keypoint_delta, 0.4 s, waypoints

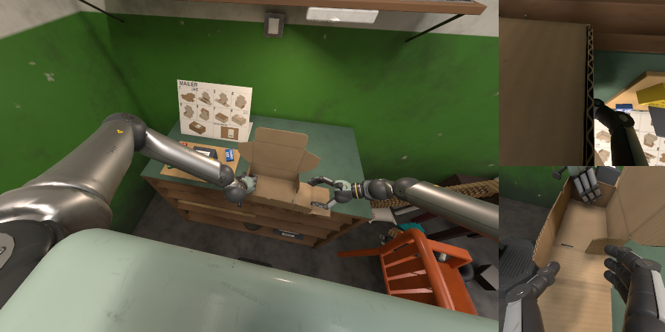R 281 661 325, -78 58 22, 7 -28 96, 69, tips 0 -44 145, 23 42 147, 0 43 147, -23 43 147. L -12 696 415, 16 74 66, -97 0 24, 3, tips 0 8 143, 23 -13 145, 0 -13 146, -23 -12 146. Base. Head 11 54. Camera 1531, 0 81 58, 100 0 0

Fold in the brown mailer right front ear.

R513509428484483578499392545t500494500i500506500m500506500r500506500 L500507498504499499495499502t500477486i500512495m500514494r500515494 B500500500
